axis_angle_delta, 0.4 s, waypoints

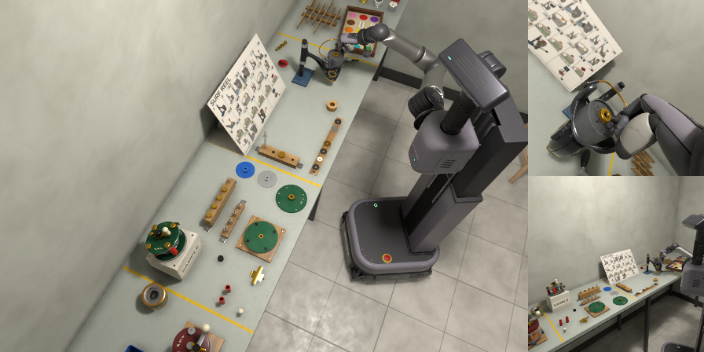R 318 -530 206, 21 -12 -97, 85 -48 24, 0, tips 17 37 67, 14 42 105, 5 37 63, -9 34 56. Base. Camera 724 807 1515, -3 -50 -87, -100 6 0

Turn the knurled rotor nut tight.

position: 0.6 1.2 1.8; rotation: 0.13 0.43 0.90 7.0; thumb: 0.0 0.0 0.1; index: 0.0 -0.2 -0.1; middle: 0.0 0.0 0.1; ring: 0.0 0.0 0.0
base: 0.0 0.0 0.1
